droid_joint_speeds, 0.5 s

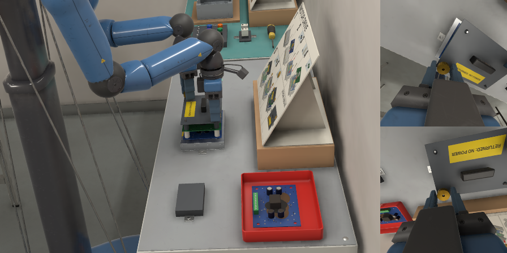R joints -38 8 89 0 -98 -145, 400 38 108, 0 0 -100, -6 100 0, 36. L joints -9 -21 118 0 -98 30, 304 183 108, 0 1 -100, 36 -93 -1, 36. Torso joints 816. Base. Camera 568 -1592 987, -13 86 -49, 99 10 -9

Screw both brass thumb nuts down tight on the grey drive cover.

[0.00, 0.00, 0.00, 0.00, 0.00, -0.42, 1.00, 0.01, 0.00, 0.00, 0.00, 0.01, 0.43, 1.00, 0.000, 0.000, 0.000, 0.000]
